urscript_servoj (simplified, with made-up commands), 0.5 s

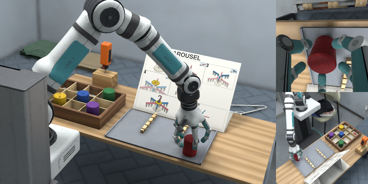R joints 46 32 104 0 33 -77, 465 -415 404, 13 -13 -98, 85 52 4, 69, tips 0 -42 147, 41 -13 147, 25 34 146, -25 34 146, -41 -13 147. Torso joints 600. Camera -841 -644 1257, 84 29 -46, 35 -93 6
servoj([0.7998, 0.5651, 1.8068, 0.0048, 0.5791, -1.3485])
rq_move(144)
set_thumb([0.000, -0.042, 0.147])
set_index([0.041, -0.013, 0.147])
set_middle([0.025, 0.034, 0.146])
set_ring([-0.025, 0.034, 0.146])
set_little([-0.041, -0.013, 0.147])
set_torso([0.600])

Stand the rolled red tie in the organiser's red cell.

servoj([0.7983, 0.5614, 1.8105, 0.0043, 0.5787, -1.3468])
rq_move(160)
set_thumb([0.000, -0.037, 0.147])
set_index([0.036, -0.011, 0.147])
set_middle([0.022, 0.030, 0.146])
set_ring([-0.022, 0.030, 0.146])
set_little([-0.036, -0.011, 0.147])
